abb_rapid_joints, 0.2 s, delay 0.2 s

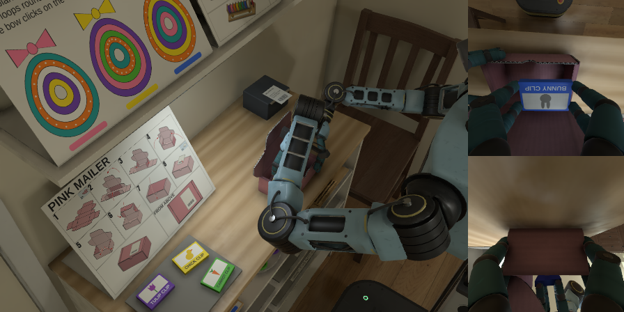R joints 26 36 -38 91 -86 69 19, 460 -68 37, -3 82 -58, -100 -4 0, 102, tips 19 -59 132, 19 59 132, -19 59 132, -19 -61 132. L joints 57 18 -64 103 -129 107 162, 449 27 101, 16 2 -99, -5 100 1, 74, tips 19 44 131, 19 -46 131, -19 -45 131, -19 44 131. Torso joints 702. Base. Camera 46 809 1066, 41 -54 -73, -80 -60 -1
T_ROB_R: MoveAbsJ [26.4,36.2,-37.7,90.9,-85.6,68.7,18.6], vmax, fine, tool0;
T_ROB_R: g_MoveTo 101.6;
T_ROB_R: Set_thumb [18.9,-59.2,132.4];
T_ROB_R: Set_index [18.6,58.7,132.4];
T_ROB_R: Set_middle [-18.6,59.5,132.4];
T_ROB_R: Set_ring [-18.6,-60.9,132.0];
T_ROB_L: MoveAbsJ [56.5,17.6,-63.9,102.6,-129.1,107.1,162.3], vmax, fine, tool0;
T_ROB_L: g_MoveTo 73.6;
T_ROB_L: Set_thumb [18.8,44.1,131.1];
T_ROB_L: Set_index [18.6,-45.7,131.3];
T_ROB_L: Set_middle [-18.6,-45.4,131.2];
T_ROB_L: Set_ring [-18.6,44.4,131.4];
Set_torso [702.2];
Set_base [0.0,0.0,0.0];

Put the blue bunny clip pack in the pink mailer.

T_ROB_R: MoveAbsJ [26.0,36.0,-37.7,90.5,-85.5,68.4,17.8], vmax, fine, tool0;
T_ROB_R: g_MoveTo 86.8;
T_ROB_R: Set_thumb [18.9,-27.1,135.4];
T_ROB_R: Set_index [18.6,6.7,131.4];
T_ROB_R: Set_middle [-18.6,14.5,133.4];
T_ROB_R: Set_ring [-18.6,-22.9,135.0];
T_ROB_L: MoveAbsJ [52.5,12.9,-69.0,90.5,-133.7,96.9,159.5], vmax, fine, tool0;
T_ROB_L: g_MoveTo 59.0;
T_ROB_L: Set_thumb [18.8,33.1,131.0];
T_ROB_L: Set_index [18.6,-29.4,131.2];
T_ROB_L: Set_middle [-18.6,-27.8,130.9];
T_ROB_L: Set_ring [-18.6,28.1,131.1];
Set_base [0.0,-0.1,0.0];
